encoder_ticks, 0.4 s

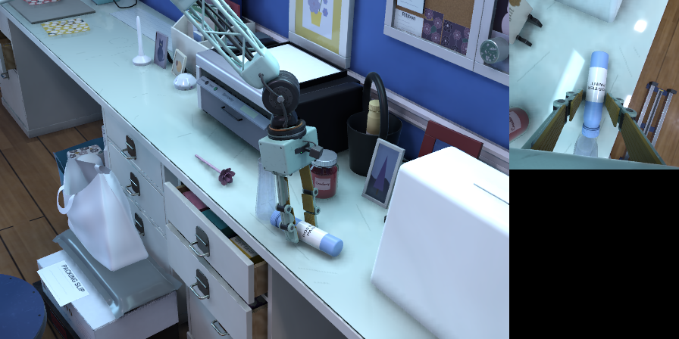R joints 51 66 72 -12 33 -140, 650 -814 783, 3 -21 -98, -99 -14 0, 62. Torso joints 178. Base. Camera -301 -1823 1763, 54 67 -51, 78 -63 -1
2624,2798,2862,1917,2422,459,62,178,0,0,2048

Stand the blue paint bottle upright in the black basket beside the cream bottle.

2624,2798,2862,1919,2422,451,38,178,0,0,2048
